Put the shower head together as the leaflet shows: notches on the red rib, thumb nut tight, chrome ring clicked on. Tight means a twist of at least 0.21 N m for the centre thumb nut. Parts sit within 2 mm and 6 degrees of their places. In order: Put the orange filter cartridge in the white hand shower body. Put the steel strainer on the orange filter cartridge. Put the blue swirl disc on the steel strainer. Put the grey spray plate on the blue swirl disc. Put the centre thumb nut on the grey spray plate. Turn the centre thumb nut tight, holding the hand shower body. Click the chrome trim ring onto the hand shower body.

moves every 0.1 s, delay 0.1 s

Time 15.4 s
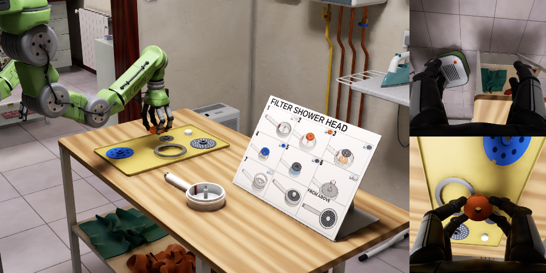C523 R458688702500600501425499566037t519474646i518527646m482529646r482473646e409651647 L335694762500600500577500563126t518574647i518426647m482426647r482574647e308654693

R523498446499484500500
R523498446499484500500
R524498446499484500500
R524498445499484500500
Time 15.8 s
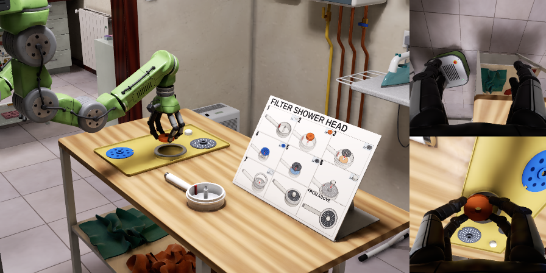C523 R467687681500600501412500548037t519474646i518527646m482529646r482473646e409650637 L335694762500600500577500563126t518574647i518426647m482426647r482574647e308654694

R523498445499484500500
R523498446500484500500
R523498446499484500500
R523498447499485500500
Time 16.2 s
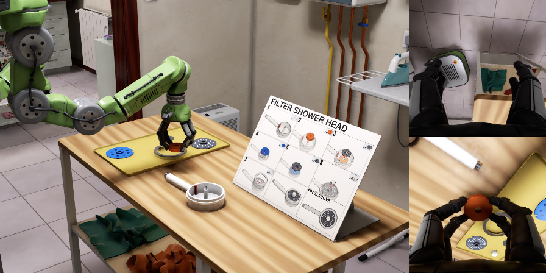C523 R477686659499600501404499527037t519474646i518527646m482529646r482473646e411648628 L335694762500600500577500563126t518574647i518426647m482426647r482574647e308654694

R523497447499485499500
R522497447500485499500
R522497446500484499500
R523497447499484499500
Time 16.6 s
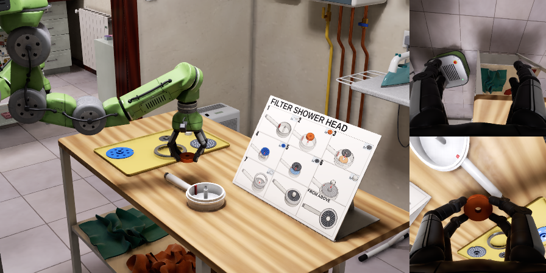C523 R487686637499600501400499505037t519474646i518527646m482529646r482473646e415645622 L335694762500600500577500563126t518574647i518426647m482426647r482574647e308654694

R522498448499485499500
R520498452499486500500
R518498457500487500500
R514501467499490499500
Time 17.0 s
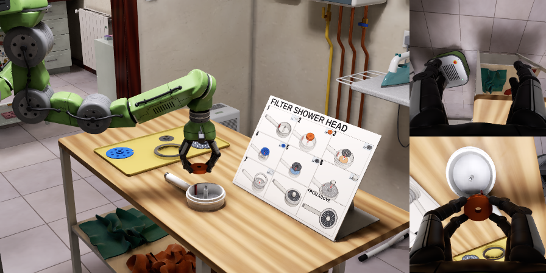C523 R496685618499600501401499485037t519474646i518527646m482529646r482473646e422641615 L335694762500600500577500563126t518574647i518426647m482426647r482574647e308654694

R509505478499494499500
R503509489499497499500
R500511496
R499508499
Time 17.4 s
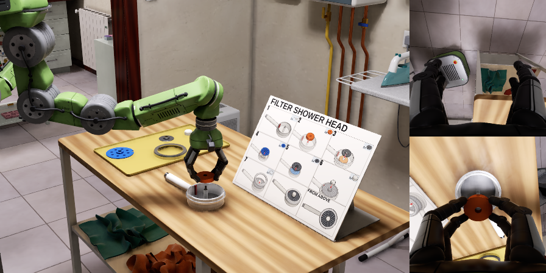C523 R499689611499600500402499479037t519474646i518527646m482529646r482473646e424642613 L335694762500600500577500563126t518574647i518426647m482426647r482574647e308654694

hold
R499499500
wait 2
Rm501484496
R498498500
R498498501
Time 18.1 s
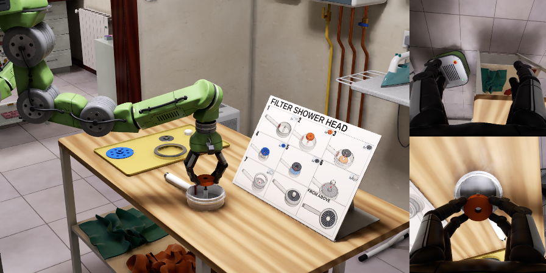C523 R499690611500600500402500479037t519474646i518527646m482529646r482473646e423643613 L335694762500600500577500563126t518574647i518426647m482426647r482574647e308654694

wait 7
Ri501485497m501484496r501515497
R499500498
R499502493
R500504492
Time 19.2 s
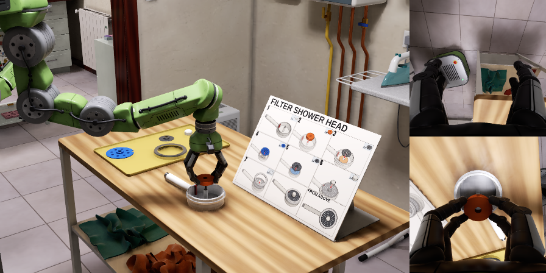C523 R499690611500600500402500479037t519474646i518527646m482529646r482473646e423643613 L335694762500600500577500563126t518574647i518426647m482426647r482574647e308654694

R500506494
R499507498
R498508499
R499508500
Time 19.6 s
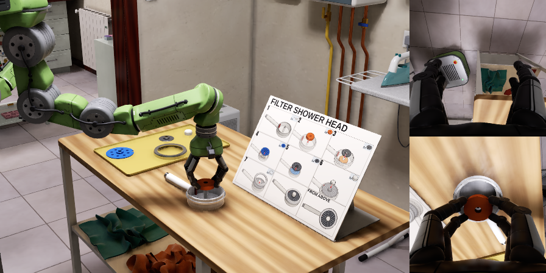C523 R499693609500600500402500479037t519474646i518527646m482529646r482473646e423644613 L335694762500600500577500563126t518574647i518426647m482426647r482574647e308654694

R499508500
R499508500
R498509500
R498508500
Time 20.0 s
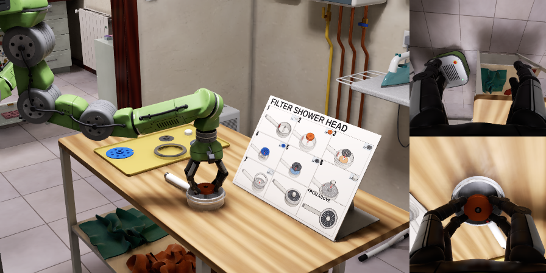C523 R499697609500600500402500479037t519474646i518527646m482529646r482473646e423646613 L335694762500600500577500563126t518574647i518426647m482426647r482574647e308654694

R499508499
R499507499
hold
hold
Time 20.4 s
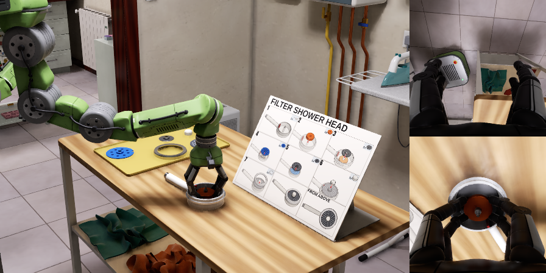C523 R499700609500600500402500479037t519474646i518527646m482529646r482473646e423647613 L335694762500600500577500563126t518574647i518426647m482426647r482574647e308654694

Ri501485496m501484496r501515496
Ri501485496m501484496r501515496
Rt500506499i501492498m501491498r501509498
Rt500501500i500499500m500499500r500501500
Rt500499500i500501500m500501500r500499500
Rt500499500i500501500m500502500r500499500
Rt500498500i500502500m500502500r500498500
Rt500498500i500502500m500502500r500498500
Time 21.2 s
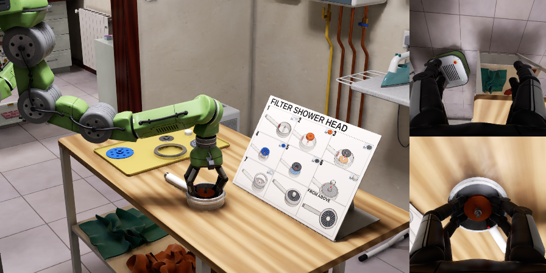C523 R499700609500600500402500479041t519472647i518529647m482531646r482471647e423647613 L335694762500600500577500563126t518574647i518426647m482426647r482574647e308654694

hold
hold
R499497500
R499492500
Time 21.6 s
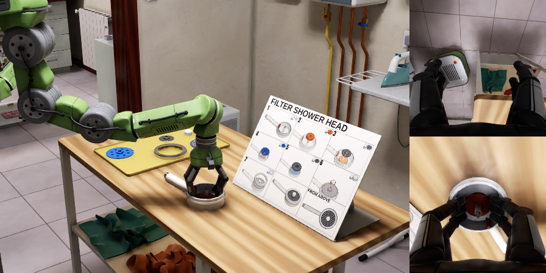C523 R499700609500600500402500479044t519470647i518530647m482532646r482470647e423647613 L335694762500600500577500563126t518574647i518426647m482426647r482574647e308654694

R499486500r500498500
R499481500t500499500i500501500m500499500r500499500
R498480500
R498482500
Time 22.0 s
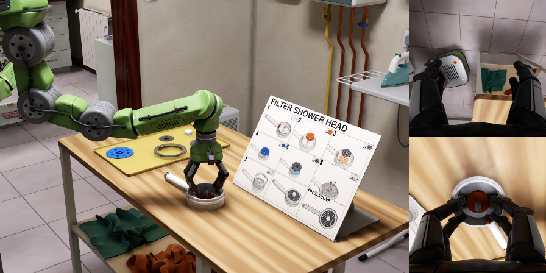C523 R499694609500600500402500479045t519470647i518531647m482532646r482469647e423645613 L335694762500600500577500563126t518574647i518426647m482426647r482574647e308654694

R499487500
hold
hold
hold
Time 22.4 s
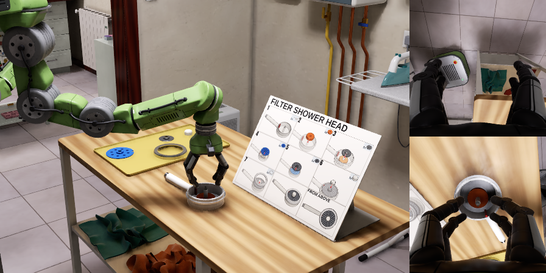C523 R499690610500600500402500479046t519469647i518531647m482531646r482469647e424643613 L335694762500600500577500563126t518574647i518426647m482426647r482574647e308654694

hold
Rt499499500
Rt499494502i500505502m500505502r500494502
Rt500481503i500518503m500518503r500481503
Rt500471503i500533502m500533502r500467502
Rt500466499i500536498m500536498r500464498
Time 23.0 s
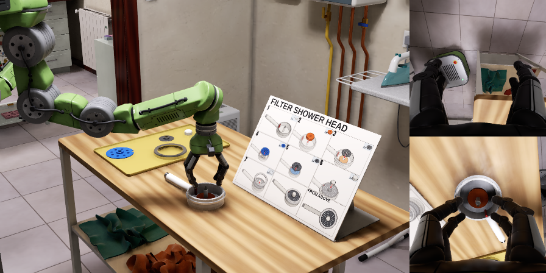C523 R499691610500600500402500479067t518458649i518541649m482541649r482458650e424643613 L335694762500600500577500563126t518574647i518426647m482426647r482574647e308654694

Rt500477498i500527497m500527497r500473497
Rt500485497i500514497r500486497
hold
hold
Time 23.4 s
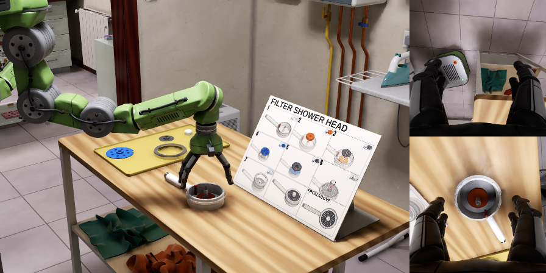C523 R499691610500600500402500479126t518428648i518573647m482573647r482426647e424643613 L335694762500600500577500563126t518574647i518426647m482426647r482574647e308654694

Rt500499499
R498499502t500507500i500497500m500496500r500504500
R495499510500499500500t500512500i500491500m500490500r500509500
R491500522500497500500t500512500i500489500m500488500r500511500
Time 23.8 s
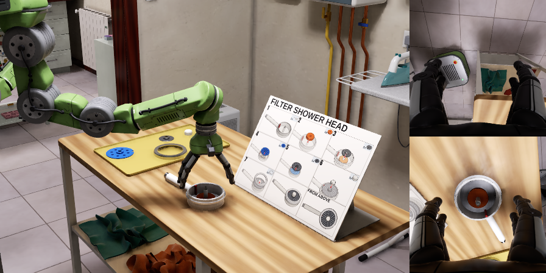C523 R499691610500600500402500479126t518430647i518572647m482572647r482428647e423643613 L335694762500600500577500563126t518574647i518426647m482426647r482574647e308654694

R487501536500496500500t500509499i500490499m500489499r500510499
R485501546501495500500t500506499i500490499m500489499r500510499
R483501552501495500500t500505500i500490500m500489500r500510500
R482501553500495500500t500505500i500488500m500488500r500511500
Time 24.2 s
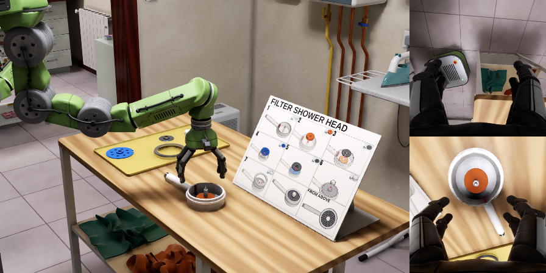C523 R494691626500600500404500473100t518442646i518558647m482557646r482442647e418645619 L335694762500600500577500563126t518574647i518426647m482426647r482574647e308654694

R482501552500495500500t500505500i500488500m500487498r500512500
R482502553501495500500t500507500i500489497m500488494r500511498
R482502553501495500500t500508500i500488492m500487489r500511493
R482502553501494500500t500508500i500487486m500487486r500512487
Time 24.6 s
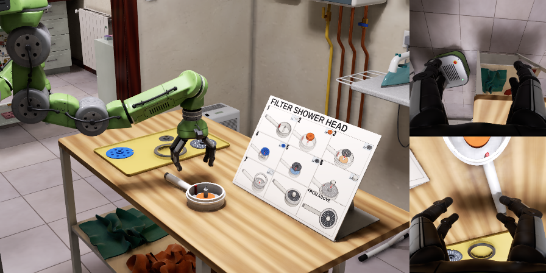C523 R487692647500600500406500466079t518449647i518544645m482541643r482455646e415647626 L335694762500600500577500563126t518574647i518426647m482426647r482574647e308654694

R482501553501494500500t500508497i500488487m500490490r500512486
R483501553501495500500t500509493i500496493m500497494r500509490
R483501552501495500500t500509489i500497496m500498498r500503495
R482502552501495501500t500512486i500498498r500502498
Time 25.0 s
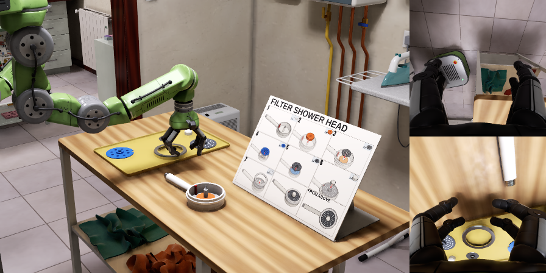C523 R480693669500600499409500459055t518460642i518532632m482530631r482470631e414648634 L335694762500600500577500563126t518574647i518426647m482426647r482574647e308654694

R482502552501494500500t500509495m500496499
R483501553501494500500t500497503m500499500
R483501553501495500500t500497502i500499500r500501500
R483501552501495500500t500501495
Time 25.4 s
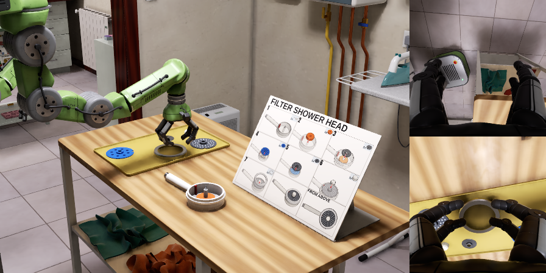C523 R473694691500600500412499452047t518466637i518529630m482528630r482470630e415646645 L335694762500600500577500563126t518574647i518426647m482426647r482574647e308654693

R482502552501495500500t500506493
R482501552501495500500t500502498i500497500m500498500r500502500
R483501552501495499500t500498500i500500501m500501500r500500501
R484501551501494499500t500501499i500501500
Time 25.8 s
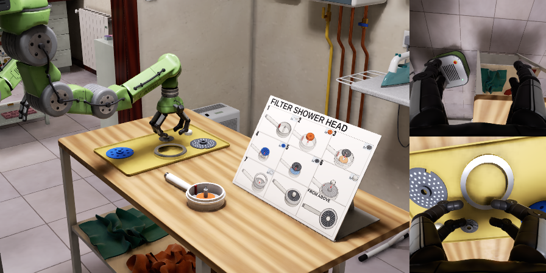C523 R465695713499600499416499446043t518469632i518528630m482528631r482472630e415643657 L335694762500600500577500563126t518574647i518426647m482426647r482574647e308654693

R485501546501495500500t500502499i500501500m500501500r500499500
R487501539501496500500t500503499
R491504528
R494508517502498499500
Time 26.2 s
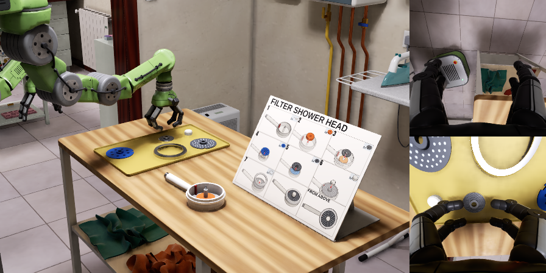C523 R459696731499600499420499440042t518471631i518529631m482529631r482471631e416637669 L335694762500600500577500563126t518574647i518426647m482426647r482574647e308654693

R498511507
R500511501
R500507499
R500503498500500500500
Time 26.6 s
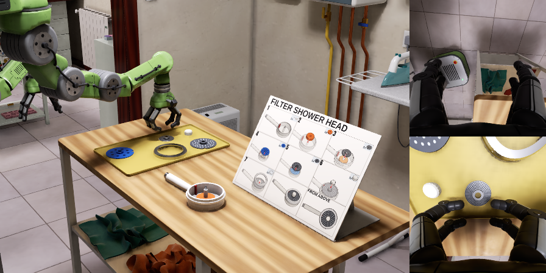C523 R458701735500600500421500439042t518471631i518529631m482529631r482471630e416638670 L335694762500600500577500563126t518574647i518426647m482426647r482574647e308654693

hold
hold
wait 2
R500499498
R501499498
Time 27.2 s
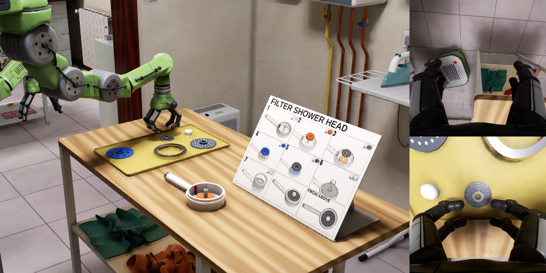C523 R458701734500600500421500439042t518471631i518529631m482529631r482471630e416638670 L335694762500600500577500563126t518574647i518426647m482426647r482574647e308654693

hold
hold
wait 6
R498505498t500504500i500497500m500497500r500503500e500507500
R498510498t500505500i500495500m500495500r500505500
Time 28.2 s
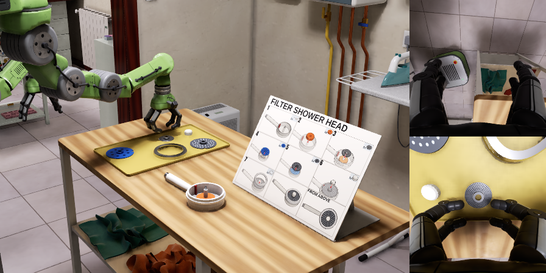C523 R459701734500600500421500439042t518471631i518529631m482529631r482471630e416639669 L335694762500600500577500563126t518574647i518426647m482426647r482574647e308654693

R498513497
R499510499t500500499i500498499m500498499r500502499
R498511498t500502499i500495498m500495498r500504498
R499510499t500501500i500499500m500499500r500501500
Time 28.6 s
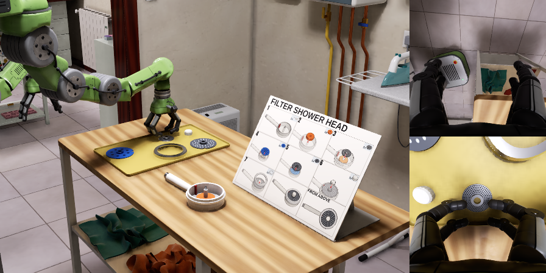C523 R458706734500600500421500439033t518475630i518524630m482524630r482475630e416641669 L335694762500600500577500563126t518574647i518426647m482426647r482574647e308655694

Rt500501500i500496500m500496500r500504500
R500501499i500501501m500501501r500500501
Rt500500501
hold
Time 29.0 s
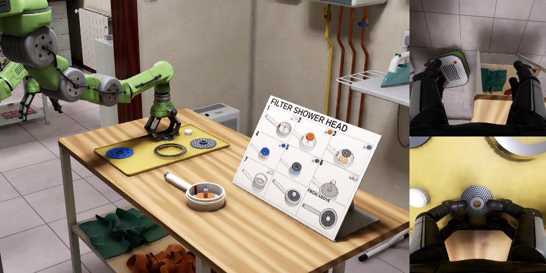C523 R458708734500600500421500439030t518476630i518522630m482523630r482477630e416641669 L335694762500600500577500563126t518574647i518426647m482426647r482574647e308655694

Ri500502501
hold
hold
R499501499
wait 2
Rt500506500i500495500m500495500r500505500
Rt500511500i500489500m500489500r500510500
Rt500502499i500497499m500498499r500502499
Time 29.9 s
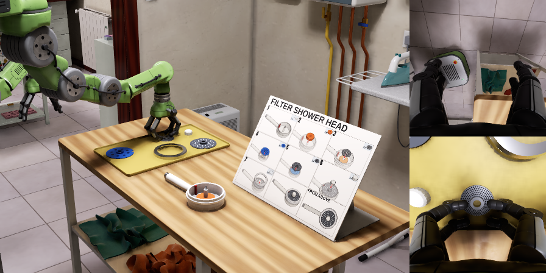C523 R458708734500600500421500439022t518481631i518520630m482520630r482481630e416641669 L335694762500600500577500563126t518574647i518426647m482426647r482574647e308655694

Rt500501499i500496498m500496498r500504498
Rm500500498r500500498
Ri500498499
R499497498t500503500i500497500m500498500r500503500
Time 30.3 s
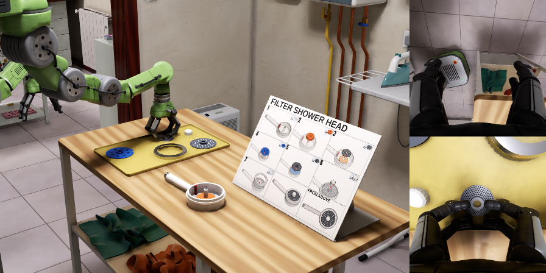C523 R458709734500600500421500439020t518482629i518518629m482517628r482484628e416641669 L335694762500600500577500563126t518574647i518426647m482426647r482574647e308655694

R499491498m500497500
R500480499t500504499i500496499
R500469499t500504499i500495499m500497500r500503500
R502464490t500505498i500494498m500497499r500503499
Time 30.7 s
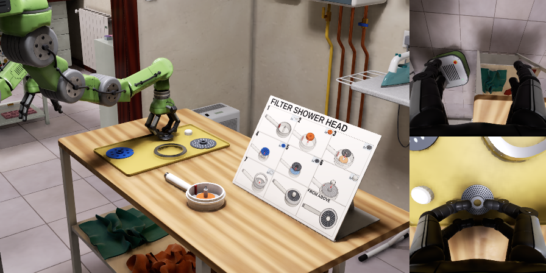C523 R458702734500600500421500439018t518483630i518517630m482514628r482486629e415640669 L335694762500600500577500563126t518574647i518426647m482426647r482574647e308655694

R507465474i500492497m500496499r500504499
R512474459t500506497i500491496m500496498r500504498
R515486450t500507497i500490496m500496499r500504499
R516496445499499501500
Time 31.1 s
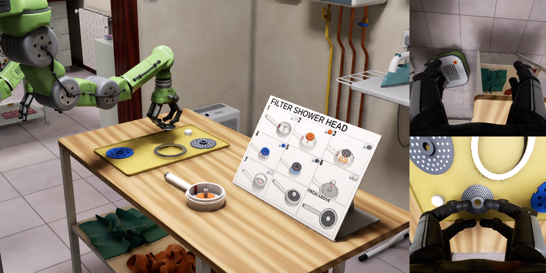C523 R462691720501600501420501439018t518483631i518517631m482510627r482491627e415642659 L335694762500600500577500563126t518574647i518426647m482426647r482574647e308655694

R516498444
R516498444
R516498444
R516499444499499500500
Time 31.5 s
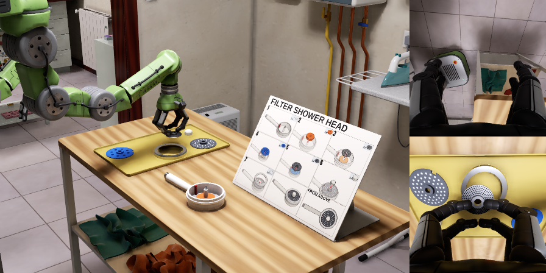C523 R469691698500600501421501439018t518484631i518517631m482508627r482492627e414646646 L335694762500600500577500563126t518574647i518426647m482426647r482574647e308655694

R516499445
R517498444
R517498444
R516498444
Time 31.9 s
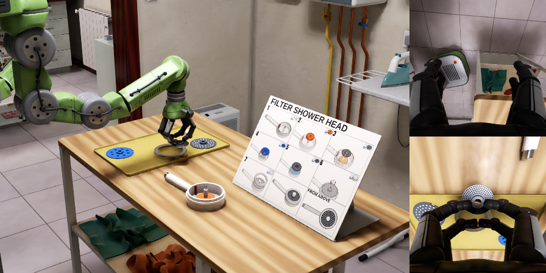C523 R476690675500600501422501438018t518484631i518517631m482508627r482492627e413647635 L335694762500600500577500563126t518574647i518426647m482426647r482574647e308655694

R516499445499499500500
R516498445
R516498444
R515498445
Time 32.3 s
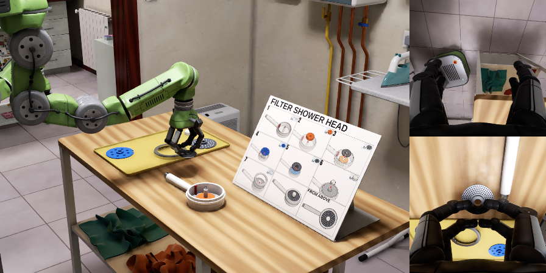C523 R483689653500600501422501437018t518484631i518517631m482508627r482492627e413647627 L335694762500600500577500563126t518574647i518426647m482426647r482574647e308655694

R515498445
R515498446499499500500
R516497445
R515498448
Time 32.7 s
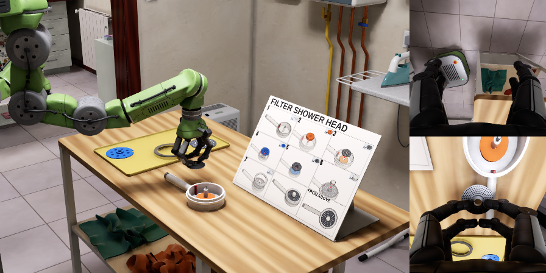C523 R490689631500600501423500437018t518484631i518517631m482508627r482492627e416645620 L335694762500600500577500563126t518574647i518426647m482426647r482574647e308655694

R513498452
R511500461i500489494
R508503472
R504508484
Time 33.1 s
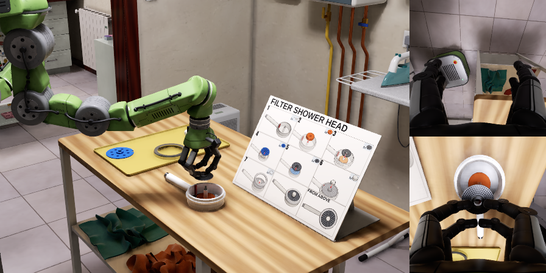C523 R495689615499600500423500437018t518484631i518517631m482508627r482492627e420643614 L335694762500600500577500563126t518574647i518426647m482426647r482574647e308655694

R501511493
R499510498
hold
R498501500
